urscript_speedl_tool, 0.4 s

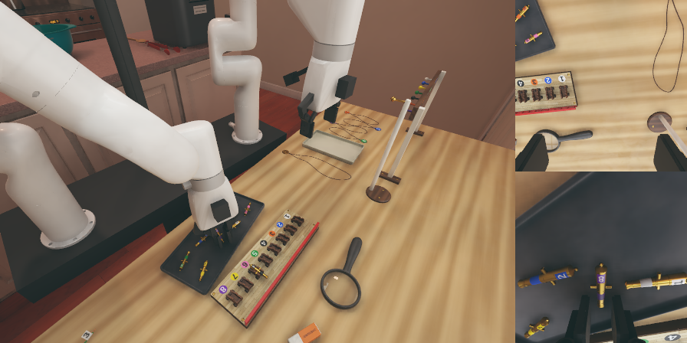R -84 512 361, 14 96 -23, 85 0 53, 19. L 146 290 518, 0 100 0, 70 0 71, 89. Camera 545, 0 65 76, 100 -1 0

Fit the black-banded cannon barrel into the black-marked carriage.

speedl(in_tool([-0.031, 0.004, -0.064, -0.01, 0.00, -0.05]), a=5) # right
rq_move(201) # right
speedl(in_tool([0.000, 0.000, 0.000, 0.00, 0.00, 0.00]), a=5) # left
rq_move(0) # left
